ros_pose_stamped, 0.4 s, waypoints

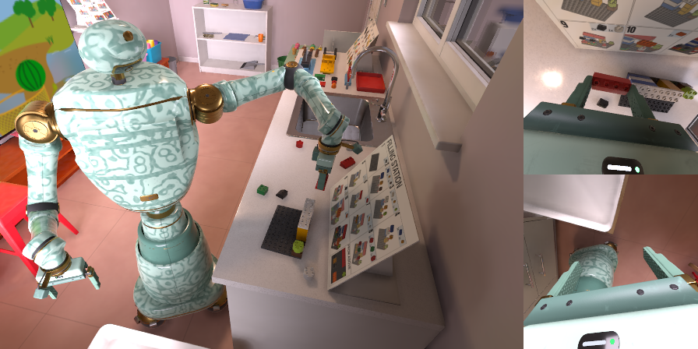R 362 -241 335, 0 0 -100, 0 -100 0, 110. L 300 574 552, 0 1 -100, 81 -59 0, 63. Base. Camera 965 169 1196, -74 21 -64, 27 96 1
right_pose: {position: {x: 0.3620, y: -0.2414, z: 0.3348}, orientation: {x: 1.000, y: 0.000, z: 0.000, w: 0.000}}
right_gripper: {position: 0.1100}
left_pose: {position: {x: 0.3000, y: 0.5744, z: 0.5521}, orientation: {x: -0.891, y: -0.454, z: -0.001, w: 0.003}}
left_gripper: {position: 0.0626}
base: {forward: 0.0000, left: 0.0000, turn_left: 0.000}

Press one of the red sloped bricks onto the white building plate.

right_pose: {position: {x: 0.3617, y: -0.2413, z: 0.3346}, orientation: {x: 1.000, y: 0.000, z: 0.000, w: 0.000}}
left_pose: {position: {x: 0.3550, y: 0.5123, z: 0.5458}, orientation: {x: -0.883, y: -0.469, z: -0.003, w: 0.000}}
left_gripper: {position: 0.0527}
base: {forward: 0.0000, left: -0.0001, turn_left: 0.000}
